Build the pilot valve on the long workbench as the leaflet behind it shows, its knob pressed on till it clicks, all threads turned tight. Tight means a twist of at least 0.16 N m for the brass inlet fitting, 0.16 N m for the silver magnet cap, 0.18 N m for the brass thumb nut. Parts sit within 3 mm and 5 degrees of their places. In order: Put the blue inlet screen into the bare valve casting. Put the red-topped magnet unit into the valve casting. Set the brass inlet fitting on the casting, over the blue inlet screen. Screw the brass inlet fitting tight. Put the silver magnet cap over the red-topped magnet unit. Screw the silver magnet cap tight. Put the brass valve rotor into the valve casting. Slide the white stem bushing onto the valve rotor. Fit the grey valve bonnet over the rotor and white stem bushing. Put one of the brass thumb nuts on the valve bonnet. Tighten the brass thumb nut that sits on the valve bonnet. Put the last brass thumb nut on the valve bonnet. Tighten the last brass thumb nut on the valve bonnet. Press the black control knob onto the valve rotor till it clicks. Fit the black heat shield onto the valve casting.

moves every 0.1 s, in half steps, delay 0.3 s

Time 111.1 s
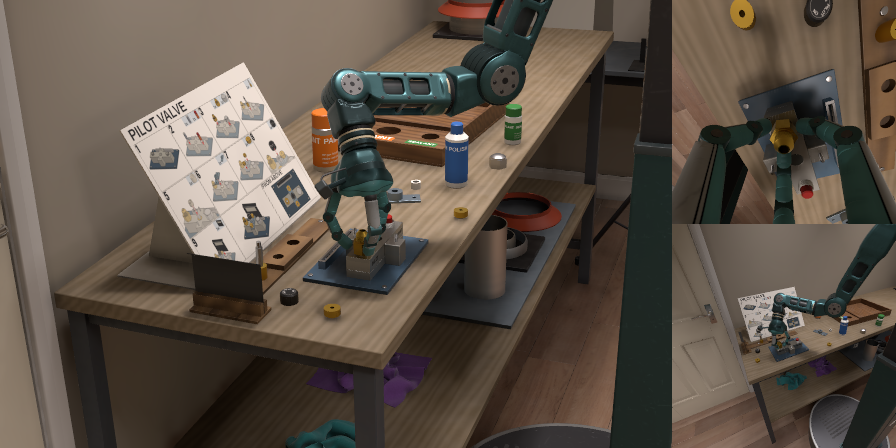C523 R504681641500600500464500593033t500475652i522513652m479512652e560623680

R500500500500538500500t500509496i489493495m510494495
R500500500500570500500
R500498500500590500500t500508497i488493495m511494495
R500498500500594502500
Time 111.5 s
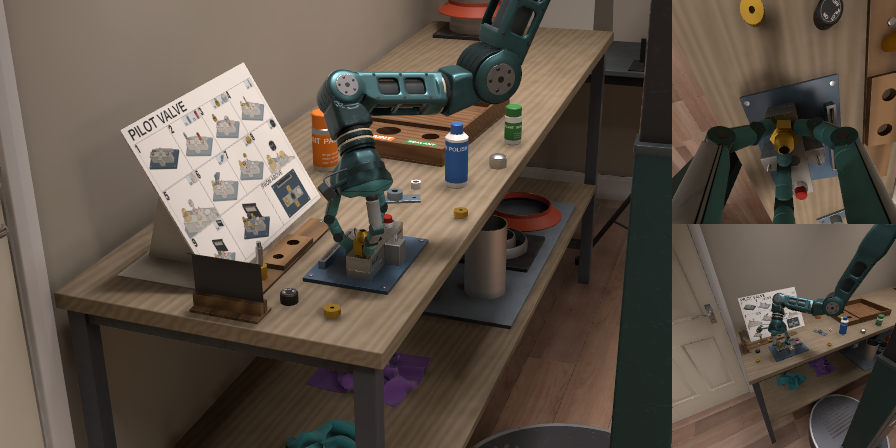C523 R504681641500600500461500592027t500478653i519511652m482511652e559623680

R500498500500594502500i489494495
R500498502500592500500t500509496i488493494m511493494
R500500500500594500500t500510496m512493494
R500498500500588500500t500508496i489494494m510494495
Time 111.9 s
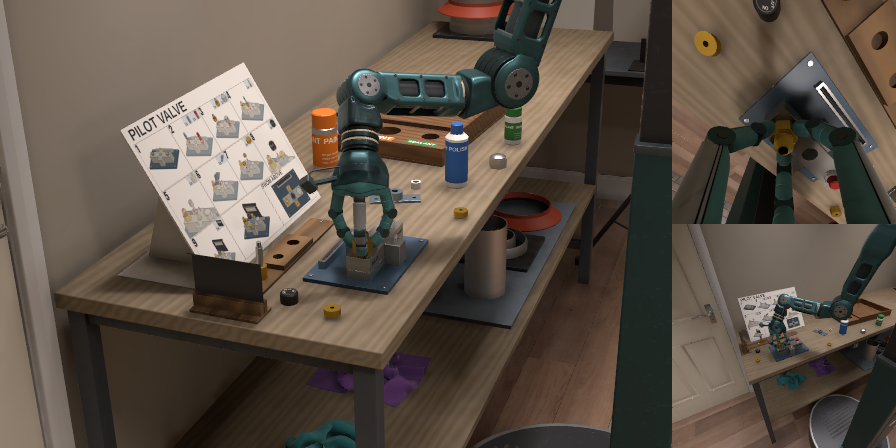C523 R504681641500600500516500599024t500479652i517510652m483510651e568626683

R500498500500556502500t500510496i487493494m512493494
R500498500500524502500t500508497i489494495m510494495
hold
R500498500500500500500i489494494
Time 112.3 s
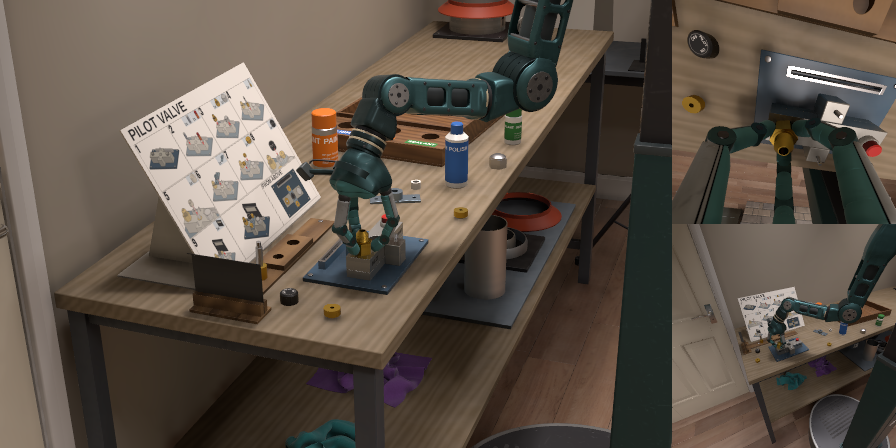C523 R504681641500600500572500569024t500479652i517510652m483510651e575628683

Rt500506497i491495496m508495496
Rt500502499i497498499m503498499
R500498502500494500500t500499500i501500500m499500500
R500498502500472500500t500499500i501501500m499501500
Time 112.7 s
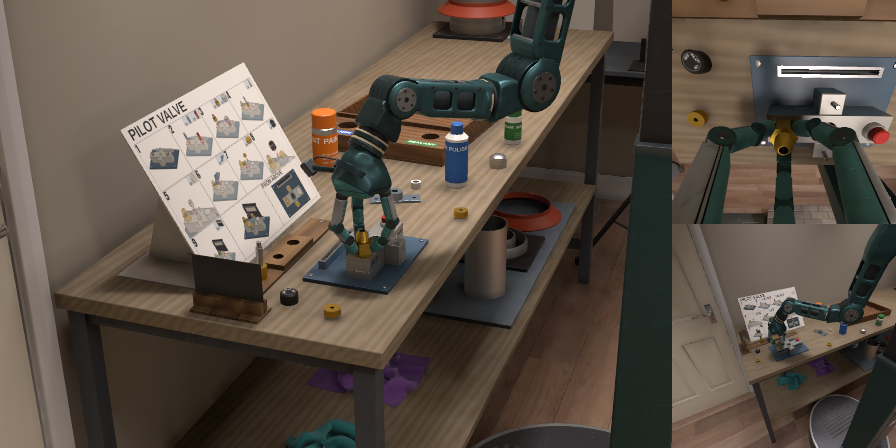C523 R504681641499600500579500562024t500479652i517510652m483510651e576628683

R500500502500446498500t500498500i502501500m499501500
R500502500500422498500t500498500i502501500m498501500
R500502500500408500500t500496500i503502500m497502500
R500500500500400500500
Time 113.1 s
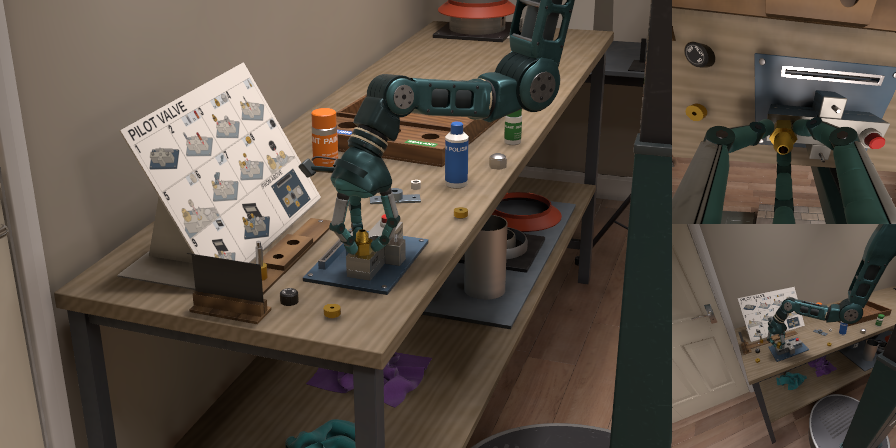C523 R504681641499600500574500567027t500478652i519511652m481511652e575628684

R500500500500398500500t500497499
R498498500500398500500t500499500i502501500
R498500500500398500500
R498500500500398498500m499501500
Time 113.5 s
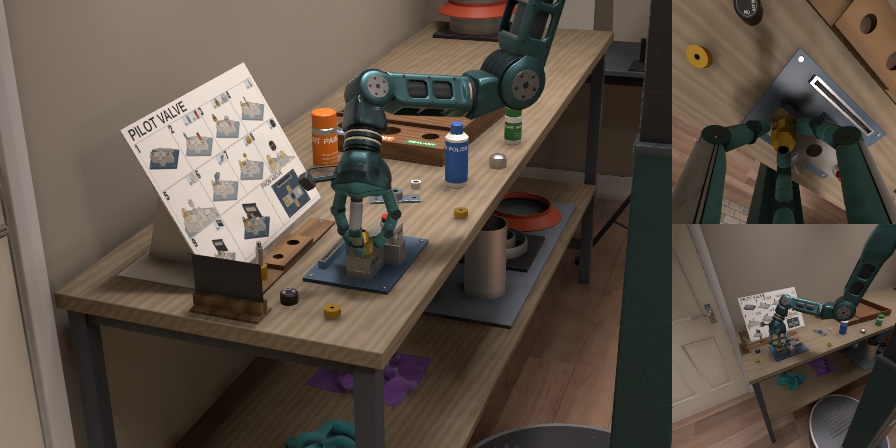C523 R504681641500600500514500599034t500473652i522512652m478513652e569627683

R500500500500402498500
R500498500500418500500
R500500500500440500500t500503500i498499500m502499500
R500500500500468500500t500505500i496497500m503498500
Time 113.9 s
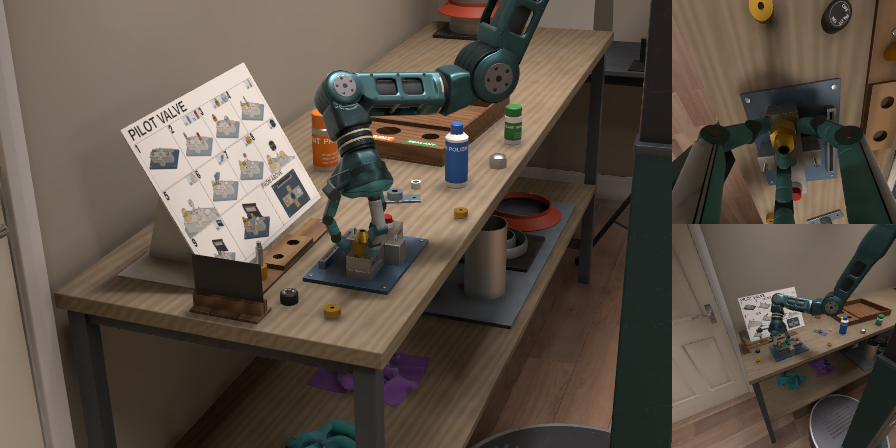C523 R504681641500600500445500584037t500473652i523513652m477513652e558622679

Rt500505500
Rt500505500i496497500m503498500
R500500500500510500500m503498500
R500500500500544500500t500502499i496498498m502499499
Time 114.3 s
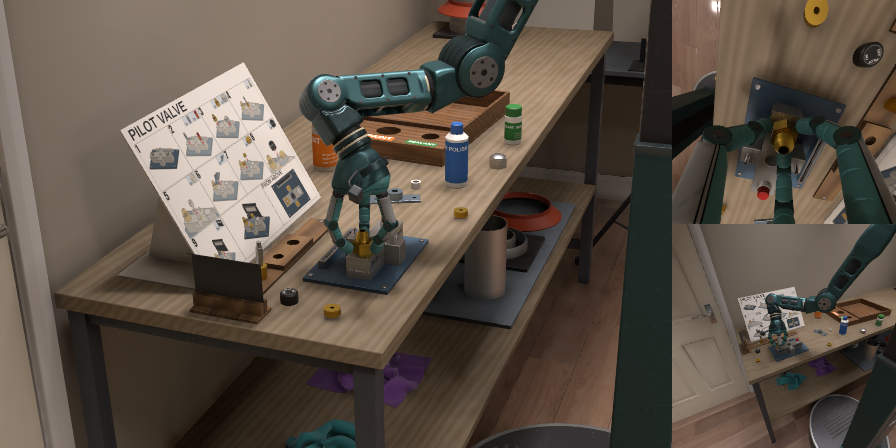C523 R503681641500600500419500559033t500475652i522513653m478513652e551618676

R500500502500580500500t500506497i491495496m507496497
R500500502500600500500t500510495i487493493m511493494
R500500502500604500500
R500500502500606500500t500511495i486492493m511493494
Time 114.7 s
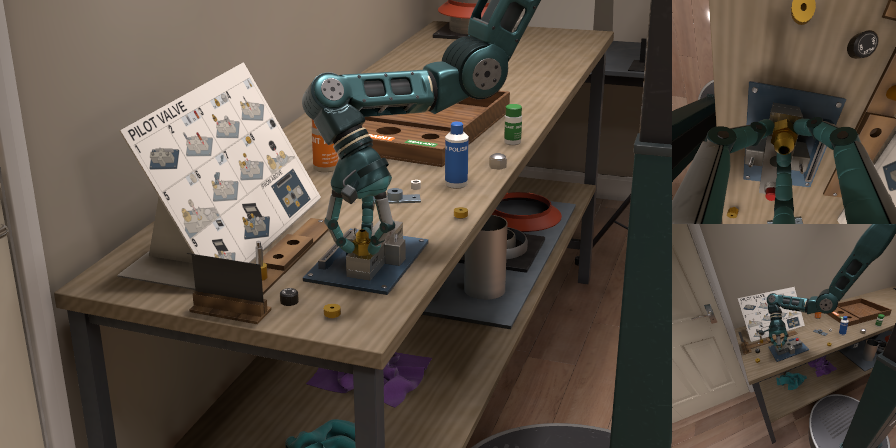C523 R504681641500600500426500568028t500478653i519511653m480511652e552619677

R500498502500606500500t500512495i485491493m513493494
R500498502500606502500t500513494i484490491m514492492
R502498502500604502500
R502498502500604502500
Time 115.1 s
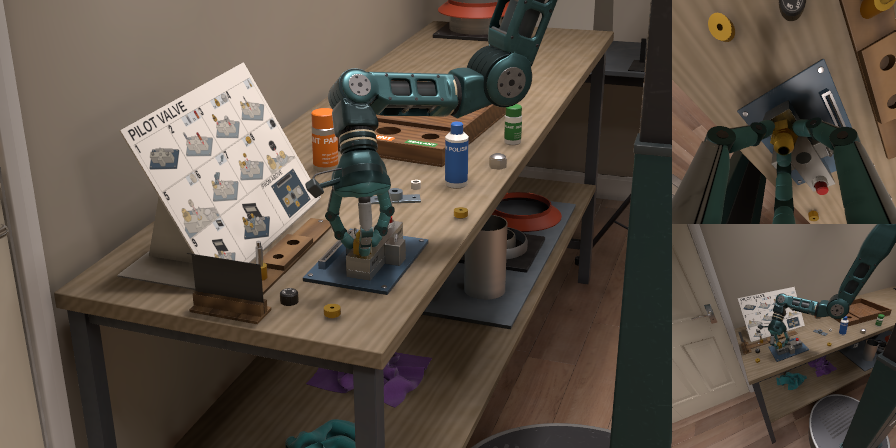C523 R504681641501600500498500600025t500479652i518510652m482510651e563625681

R500498502500598502500m514492493
R500498500500564502500
R500498500500526502500
Rt500511495i487492493m511493494
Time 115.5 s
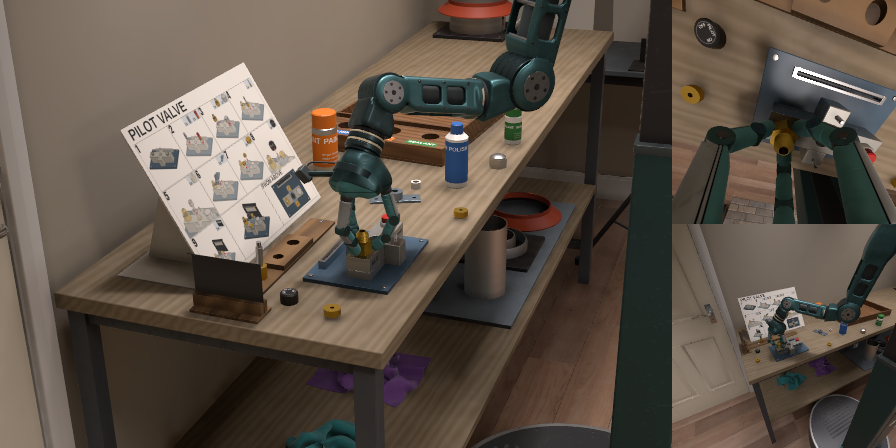C523 R504681641501600500565500576024t500479652i518510652m482510651e573628684

Rt500509496i490493495m509494496
Rt500507497i492495496m507496497
Rt500502499i497498499m502498499
R500498502500496500500t500499500i501500500m500500499
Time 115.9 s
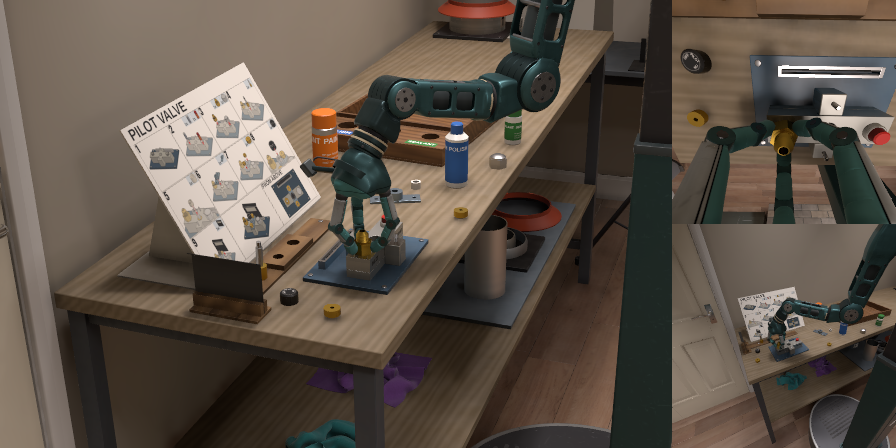C523 R504681641500600500579500562025t500479652i518510652m482510651e576628684

R500498502500474500500t500499500m499500500
R500500502500448500500t500499500i501501500m499501500
R500500500500428500500t500498500i502501500m498501500
R500500500500420500500t500497500
R500500500500416500500i502501500
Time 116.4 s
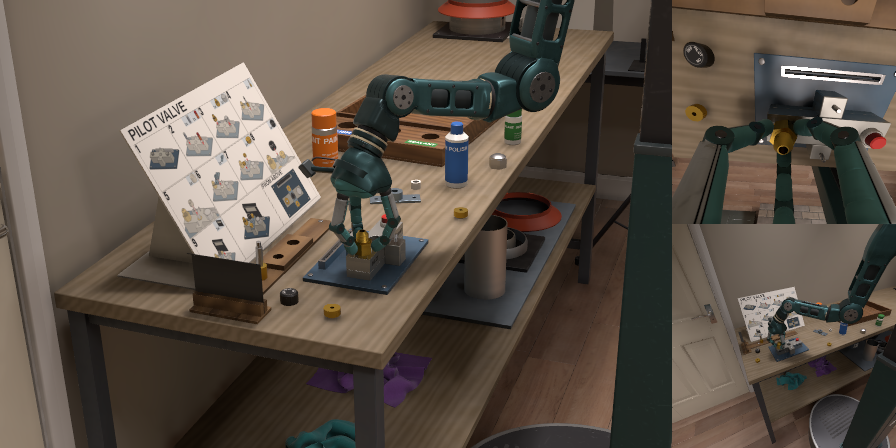C523 R504681641500600500571500571028t500477652i519511652m481511651e575628684

R500500500500414500500t500498500i502501500m498501501
R498500500500414500500i502501500m498501501
R498500500500418500500i502501500
R498500500500430500500
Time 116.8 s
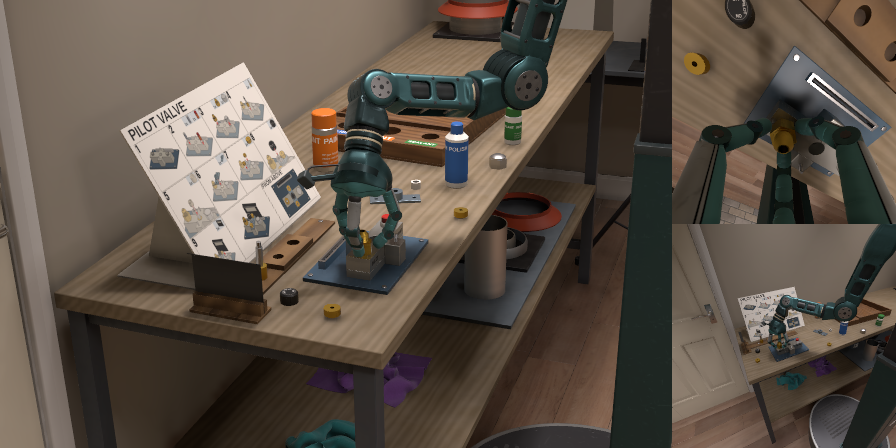C523 R504681641500600500530500595032t500474652i521512652m479512651e570627683

R498498500500446500500t500502500i498499500m502499500
R500498500500470498500t500504500i496498500m504498500
Rt500504500
Rt500504500i496498500m504498500
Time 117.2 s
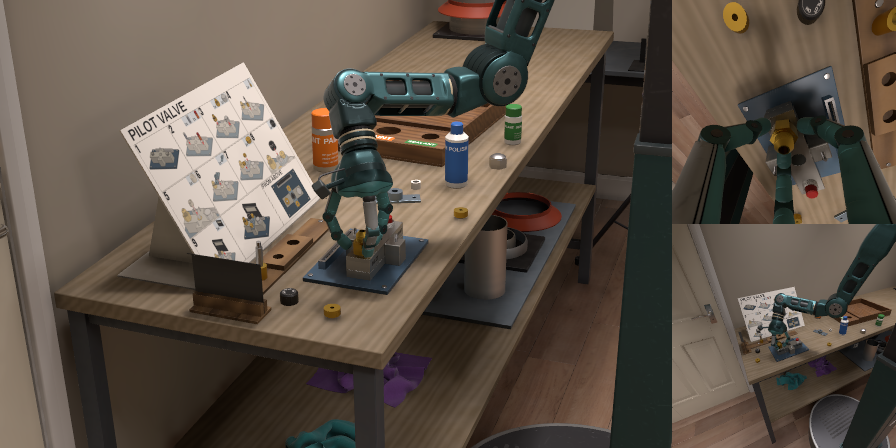C523 R504681641499600500469500595036t500473652i523513652m478513652e562624681

R500500502500508500500t500501500m502499500
R500502500500542500500t500505498i493496497m507496497
R500502500502580500500t500509496i488493494m511494494
R500500500502600500500m511493494
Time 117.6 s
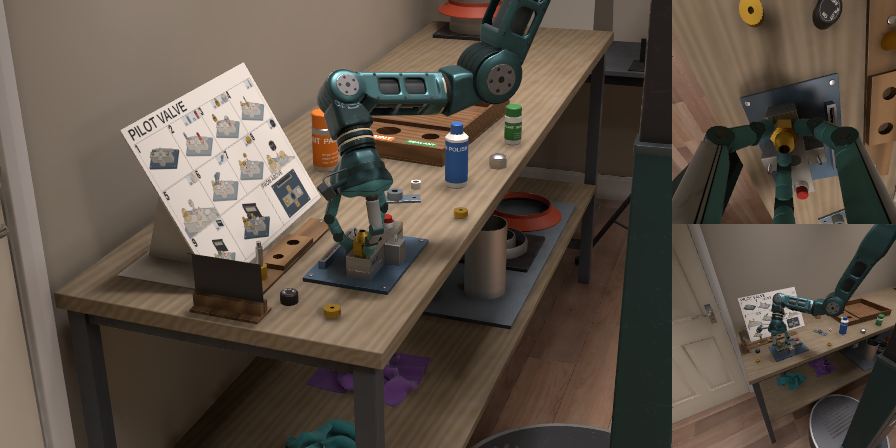C523 R504681641500600500461500592028t500478652i520511652m481511652e559623680

R500500502500604502500t500510496i488493494m512493494
R502500502500604502500t500511495i487492493m514492493
R500498500500602502500t500512495i485491492m515491492
R500498500500586502500m515491492
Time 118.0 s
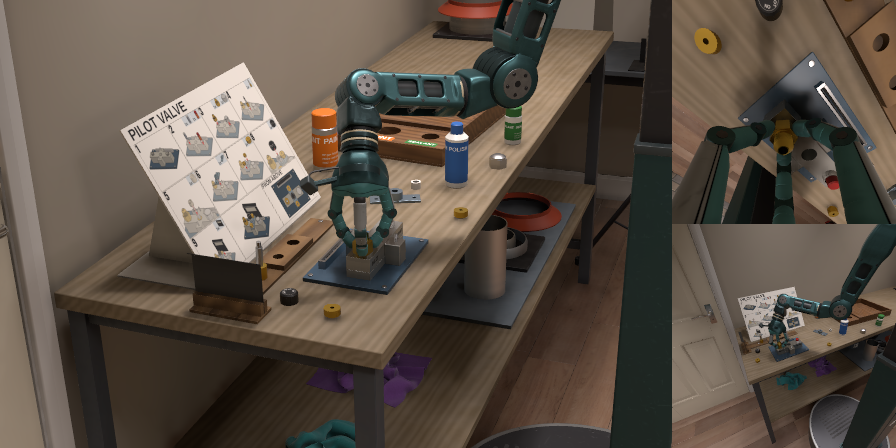C523 R504681641501600501515499599024t500479652i517510652m483510651e566626682

R500498500498564502500
R500498500498536500500m515491492
R500498500500514500500
hold
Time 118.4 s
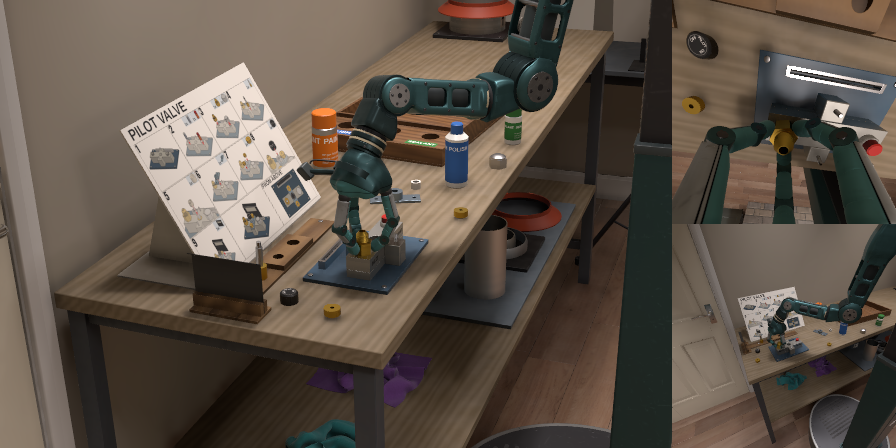C523 R504681641500600500572500570023t500479652i517510652m483510651e575628684

hold
Rt500509496i489493494m511493494
R500498502500494500500t500503499i496498498m504497498
R500498502500472500500t500499500i501500500m499500500
R500500502500448500500t500499500i501501500
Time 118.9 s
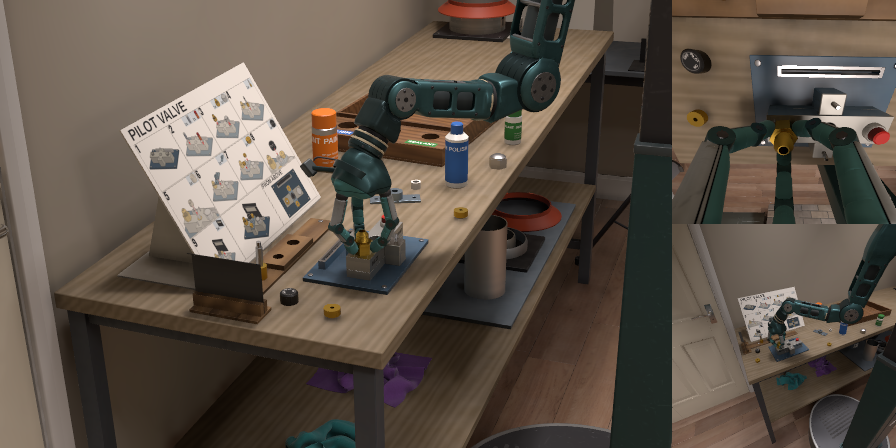C523 R504681641500600500579500562023t500479652i517510652m483510651e576628684

R500500502500424500500t500498500i501501500m499501500
R500500500500408500500t500498500i502501500m498501500
R500500500500402500500t500497500i503502500m497502500
R498500500500404500500t500498499
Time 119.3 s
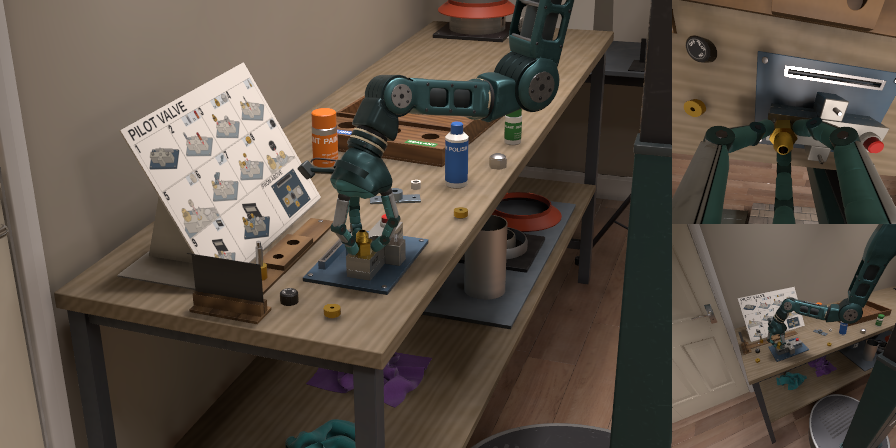C523 R504681641500600500566500575027t500478652i519511652m482511652e575628684

R498500500500420500500
R498500500500440500500t500502500i498499500m501499500
R500500500500468498500i497498501m503498501
Rt500503501
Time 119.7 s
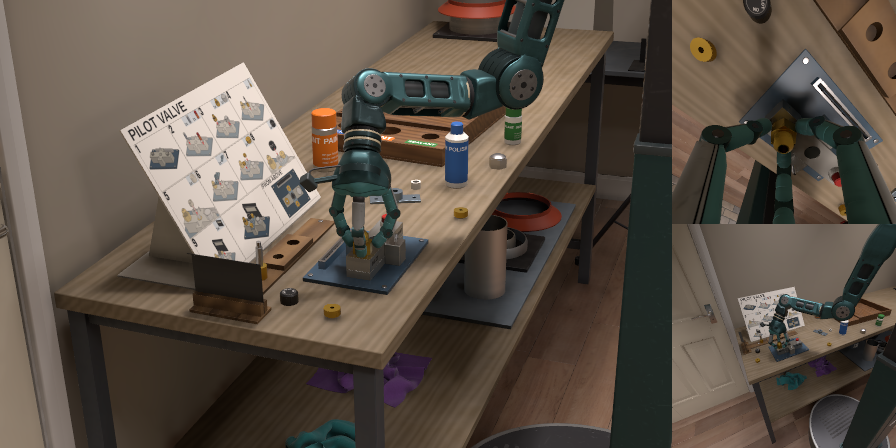C523 R504681641500600500507500600033t500474652i522512652m479512652e567626682

Rt500504500i497498500m504498500
R502500500500506500500t500504501
R500500500500524500500t500502499i495497498m505497498
R500500500500544500500t500507496i488493494m511493494
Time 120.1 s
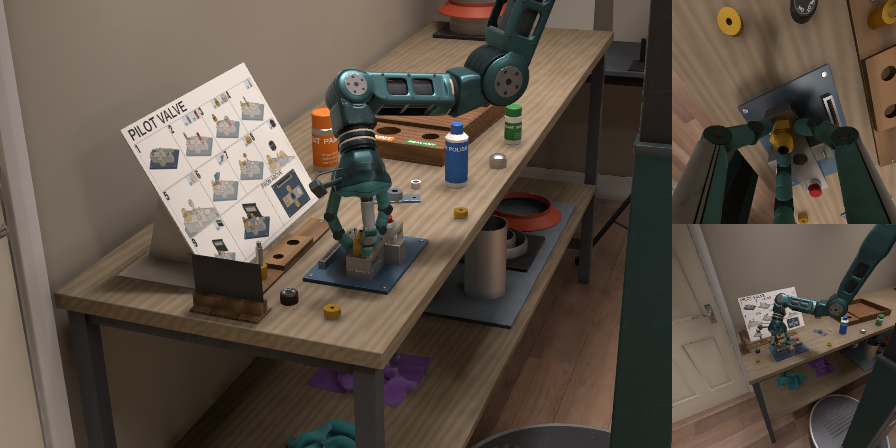C523 R503681641500600500479500598029t500476652i520511653m480511653e562624681

R500500500500556500500t500512493i482490490m517490490
R500498500500554502500t500513494i482490490m517490490
R500498500500534502500t500512495i483490491
R500498500500514500500
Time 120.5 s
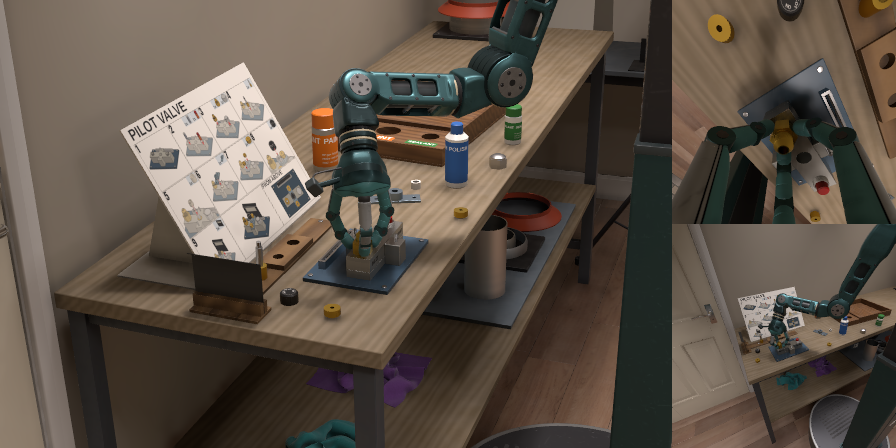C523 R504681641500600500495500600025t500478652i518510652m482510652e564625682

Rm516491491
Rt500509496i486492493m514492493
R500498500500504502500t500507497i488493495m511494495
R500498500500524502500
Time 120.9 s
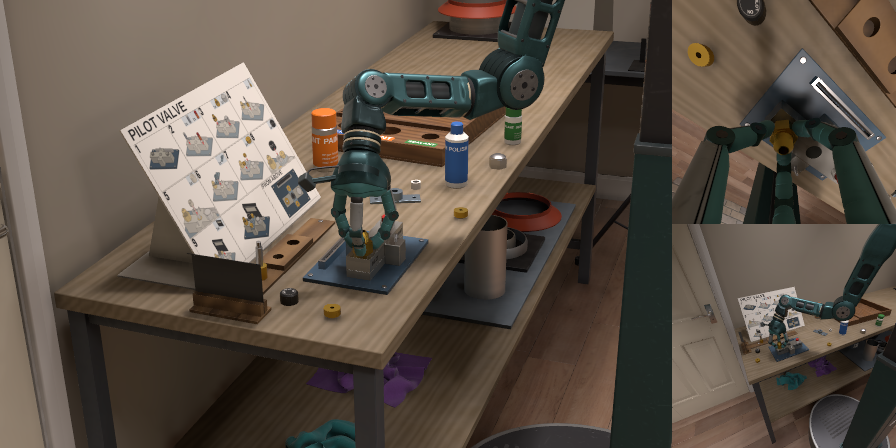C523 R504681641500600500520500598023t500479651i517510652m483510652e569626683

R500498500500540500500i488493494
R500498500500532500500
R500498500500514500500
hold
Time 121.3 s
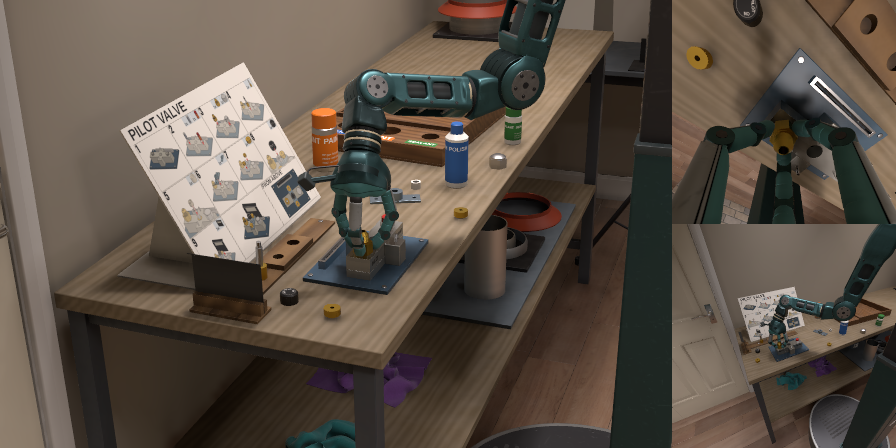C523 R504681641500600500523500597024t500479651i517510652m483510652e570627683

hold
R500498500500524500500
R500498500500542500500
R500498500500536500500
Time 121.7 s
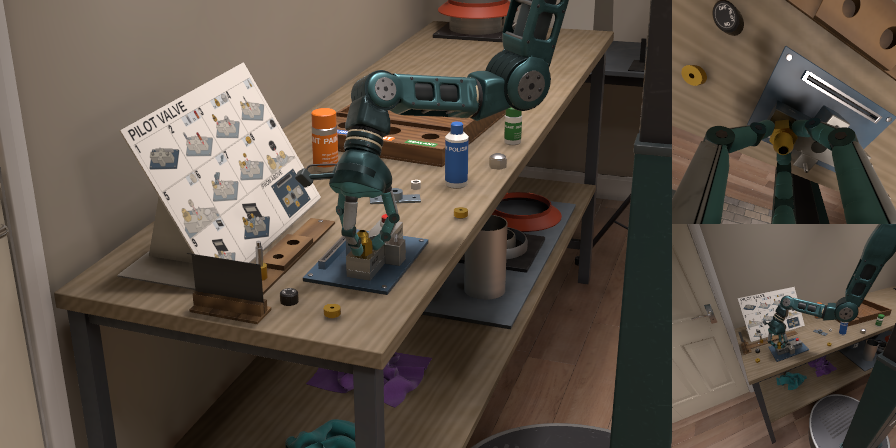C523 R504681641500600500540500592024t500479651i517510652m483510652e571627683

hold
hold
Rt500509496i487492493m513492493
R500498500500504502500t500511495i484491491m516490491
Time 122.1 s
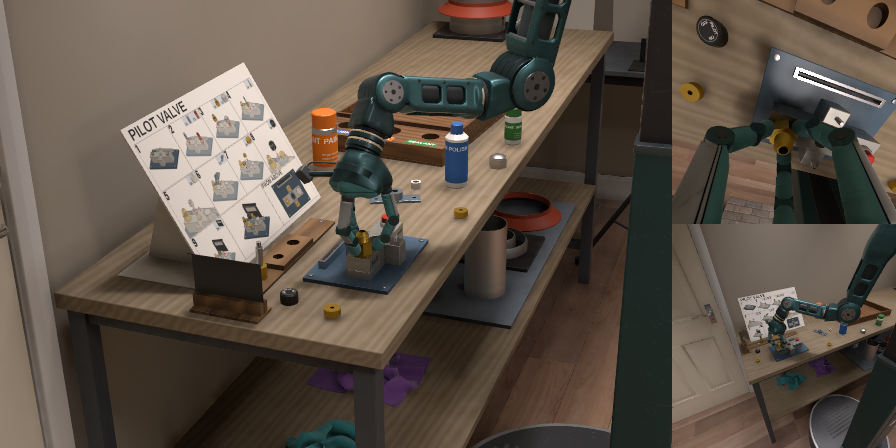C523 R504681641500600500557500582024t500479651i517510652m483510652e573628684

R500498500500524502500t500512495i483490491m517490491
R500498500500540500500
R500498500500534500500m516490491
hold
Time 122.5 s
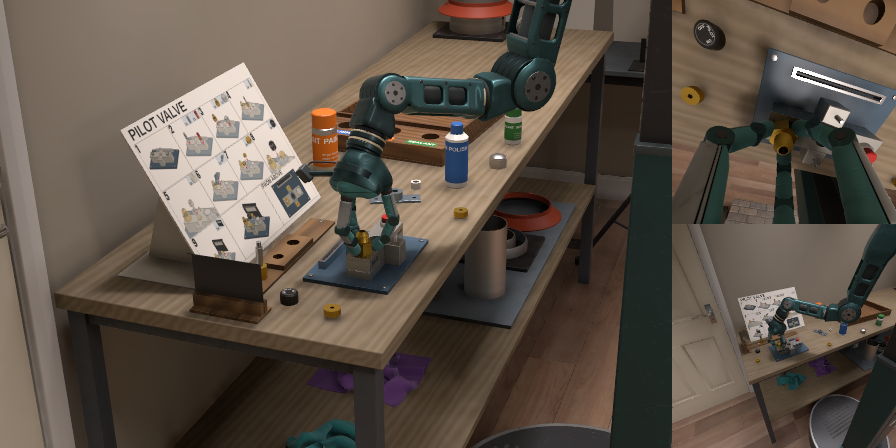C523 R504681641500600500559500581024t500479651i517510652m483510652e574628684

hold
hold
Rt500506498i491495496m508495496
R500498500500496500500t500500499i499500500m501500500
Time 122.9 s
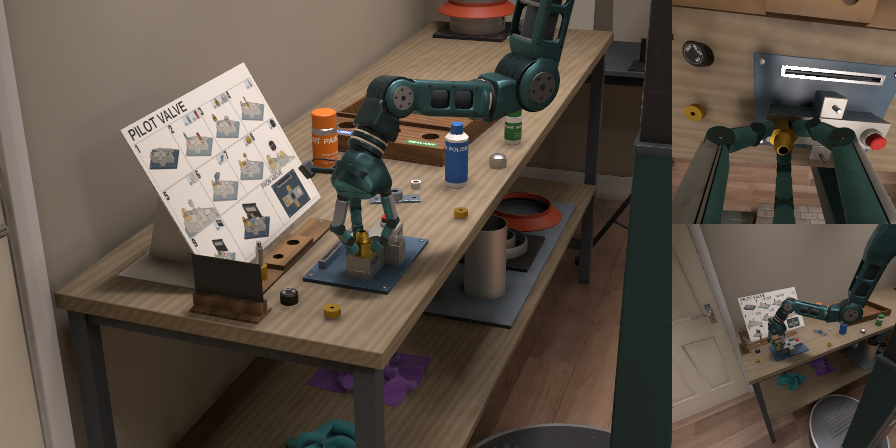C523 R504681641500600500574500567023t500479651i517510652m483510652e575628684

R500498500500474500500t500499500i501500500m499500500
R500500500500446500500t500499500i501501500m499501500
R500500502500418498500t500498500i501501500m498501500
R500500502500400498500t500497500i502501500m498501500
R498500500500392500500t500496500i503502500m497502500
R498500500498392500500i502501499
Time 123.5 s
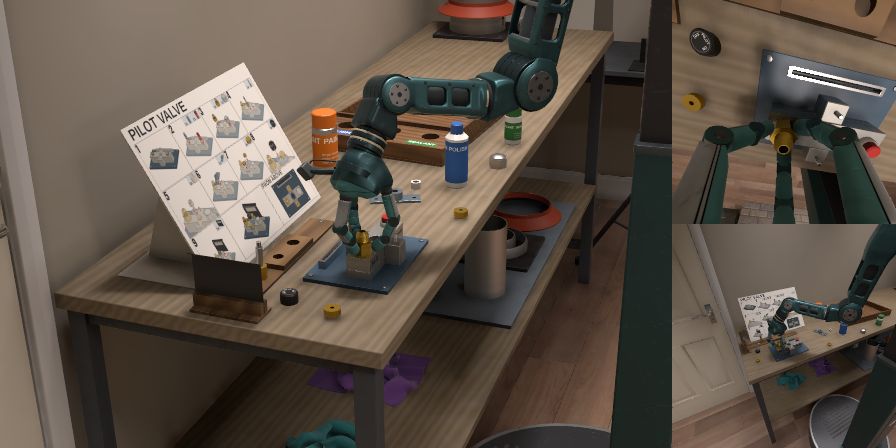C523 R504681641500600500565500576027t500478652i519511653m482511652e574628684

R498500500498412500500
R500498500500438500500t500502501i497498500m503499500
R500500500500468500500t500504500m504498500
Rt500504500i496498500m504498500
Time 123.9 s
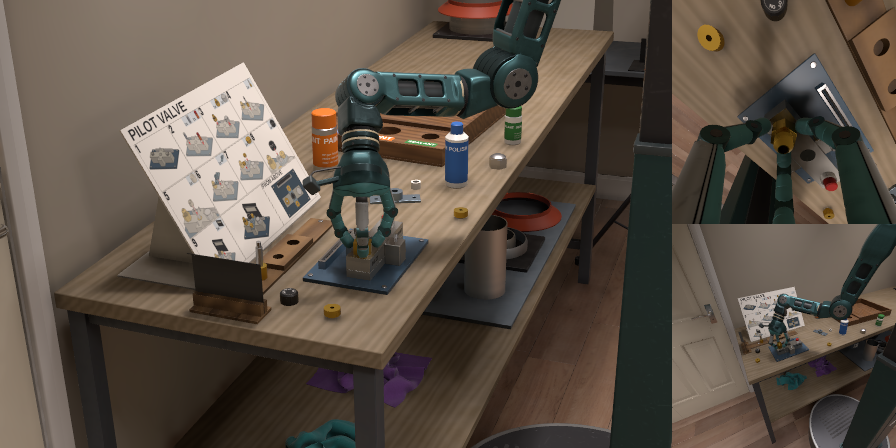C523 R504681641500600500493500600034t500473652i521512653m479512652e564625682

Rt500505500m503498500
R500500500502504500500t500502500i499500500m501500500
R500500500502518500500t500502499i495497498m505497498
R500500500500534500500t500507496i488493494m511493494
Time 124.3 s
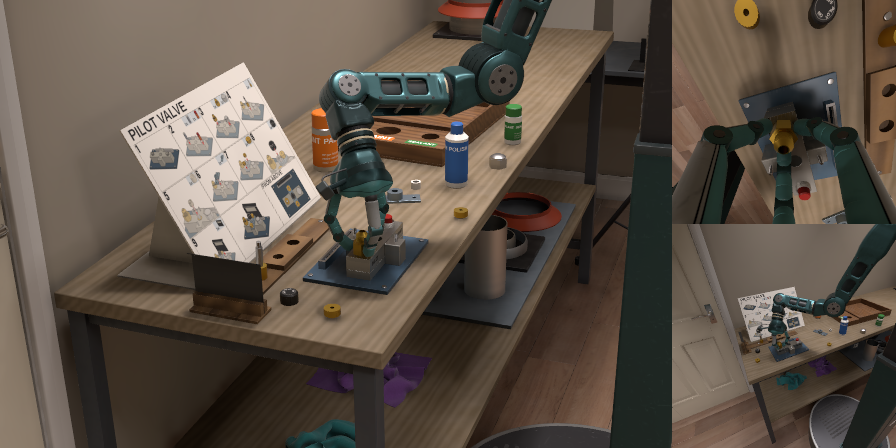C523 R504681641500600499464500593028t500476652i519511653m481511652e560623680

R502500500498542500500t500512494i482490490m518490490
R502498500500540500500
R502498500500526500500
hold
